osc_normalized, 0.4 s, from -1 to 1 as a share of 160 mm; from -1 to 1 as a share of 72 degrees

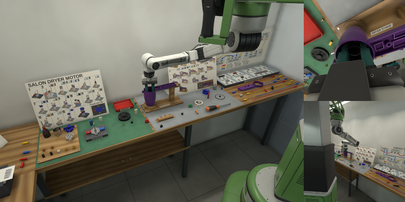R 826 -28 127, 0 1 -100, -81 -59 -1, 31. Base. Camera 263 938 793, 41 -73 -55, -88 -48 -3

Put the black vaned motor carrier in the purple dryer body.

[0.001, 0.000, 0.107, 0.000, 0.000, 0.000, 1.00, 0.000, 0.000, 0.000]
